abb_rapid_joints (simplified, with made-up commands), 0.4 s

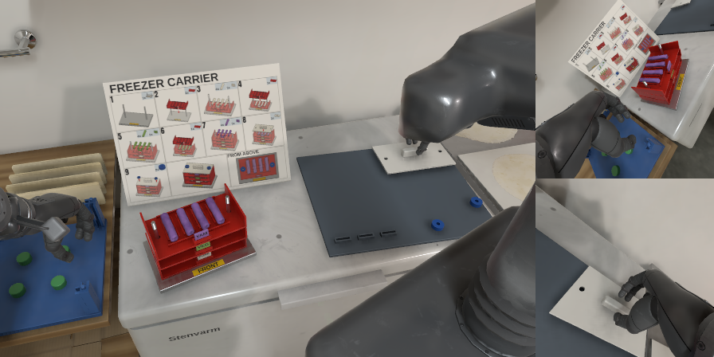R joints 94 77 -119 82 63 -33 48, 482 -572 57, 2 -2 -100, 92 -38 3, 28, tips 15 26 125, 24 68 125, 7 69 125, -10 40 66, -22 40 59. L joints 100 62 -102 93 107 -51 -22, 514 281 193, 0 0 -100, -68 73 0, 31, tips 15 -24 124, 23 -70 125, 6 -70 125, -10 -40 66, -21 -39 60. Torso joints 354. Base. Camera -43 246 782, 61 -39 -69, -54 -84 0
T_ROB_R: MoveAbsJ [93.7,77.3,-119.5,82.3,63.0,-32.8,47.9], v10, fine, tool0;
T_ROB_R: g_MoveTo 27.7;
T_ROB_R: Set_thumb [15.2,25.6,124.7];
T_ROB_R: Set_index [24.0,68.1,125.3];
T_ROB_R: Set_middle [6.5,68.6,125.2];
T_ROB_R: Set_ring [-9.8,40.0,66.0];
T_ROB_R: Set_little [-21.6,39.6,59.1];
T_ROB_L: MoveAbsJ [99.7,62.0,-102.1,92.8,107.2,-50.6,-21.8], v10, fine, tool0;
T_ROB_L: g_MoveTo 31.2;
T_ROB_L: Set_thumb [15.3,-23.9,124.0];
T_ROB_L: Set_index [23.2,-69.7,124.9];
T_ROB_L: Set_middle [6.0,-70.4,124.8];
T_ROB_L: Set_ring [-9.6,-40.4,66.3];
T_ROB_L: Set_little [-21.2,-39.4,60.1];
Set_torso [354.5];
Set_base [0.0,0.0,0.0];

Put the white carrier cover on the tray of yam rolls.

T_ROB_R: MoveAbsJ [91.4,76.3,-119.7,81.2,61.6,-30.6,50.1], v40, fine, tool0;
T_ROB_R: g_MoveTo 28.0;
T_ROB_R: Set_thumb [15.2,25.6,124.8];
T_ROB_R: Set_index [23.2,68.3,125.3];
T_ROB_R: Set_middle [6.5,68.6,125.1];
T_ROB_R: Set_ring [-9.8,40.0,65.8];
T_ROB_R: Set_little [-21.4,39.4,58.6];
T_ROB_L: g_MoveTo 31.5;
T_ROB_L: Set_thumb [15.4,-23.5,124.1];
T_ROB_L: Set_index [23.2,-69.9,124.9];
T_ROB_L: Set_middle [6.0,-70.5,124.9];
T_ROB_L: Set_ring [-9.6,-40.4,65.5];
T_ROB_L: Set_little [-21.0,-39.4,60.2];
Set_base [-0.1,0.2,0.0];
